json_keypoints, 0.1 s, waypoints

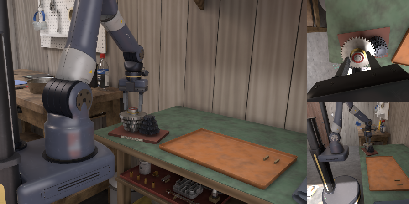R 416 114 114, -1 0 -100, 50 -86 -1, 52. Base. Camera -332 -749 422, 69 68 -24, 71 -71 2
{"arm": {"points": [416.8, 113.6, 233.8, 397.7, 145.0, 114.1, 433.9, 82.8, 113.6]}, "base": [0.0, 0.0, 0.000]}

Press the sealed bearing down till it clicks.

{"arm": {"points": [416.5, 112.6, 233.8, 397.9, 143.7, 113.8, 434.7, 81.8, 113.7]}, "base": [0.8, -0.6, 0.001]}
